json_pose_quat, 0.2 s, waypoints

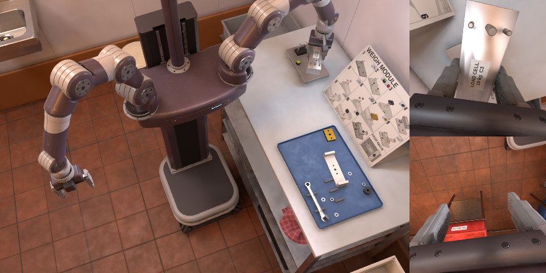R 238 -497 244, 0 0 -100, 0 100 0, 94. L -19 619 169, 1 -2 -100, -59 -81 1, 56. Base. Camera 909 -224 1496, -48 15 -87, 37 93 -4
{"right": {"position": [0.238, -0.497, 0.244], "rotation": [0.000, 0.000, -1.000, 0.000], "gripper": 0.094}, "left": {"position": [-0.019, 0.619, 0.169], "rotation": [0.006, 0.951, -0.308, 0.008], "gripper": 0.056}, "base": [0.000, 0.000, 0.000]}

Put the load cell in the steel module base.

{"right": {"position": [0.238, -0.498, 0.244]}, "left": {"position": [-0.043, 0.636, 0.176], "rotation": [0.003, 0.974, -0.229, 0.005], "gripper": 0.046}}
